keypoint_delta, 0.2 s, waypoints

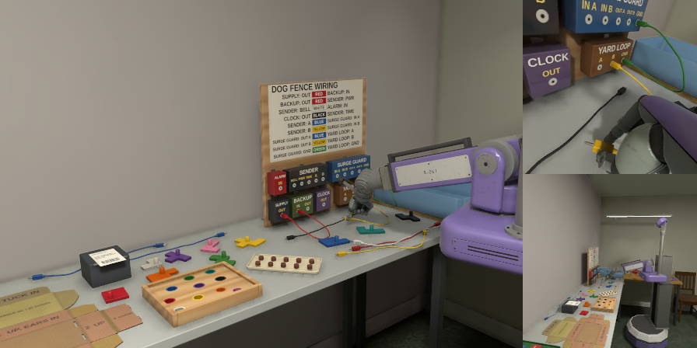R 321 585 1753, -39 90 20, 51 3 86, 0, tips 16 40 122, 16 63 122, 7 33 76, -8 28 68, -17 31 59. Base. Camera 626, -1 22 97, 100 3 0

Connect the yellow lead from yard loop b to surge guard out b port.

R536440543505500516511500512t501510496i501491499m500500496r500500498l501500501 B500499500
